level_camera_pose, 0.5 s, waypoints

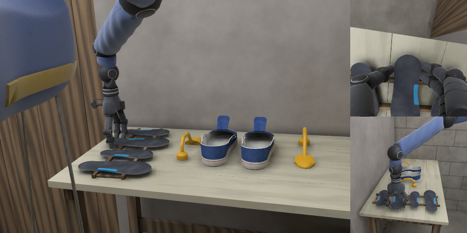R -261 491 1386, 0 100 0, 22 0 97, 65, tips 0 -47 177, 15 41 178, -15 40 178. Base. Camera 517, -2 28 96, 100 6 0
R435623597500600500522500597065t500500500i500500500m500500500 B500500500

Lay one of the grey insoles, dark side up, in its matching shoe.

R435618596500600500522500597048t500515498i500489499m500490499
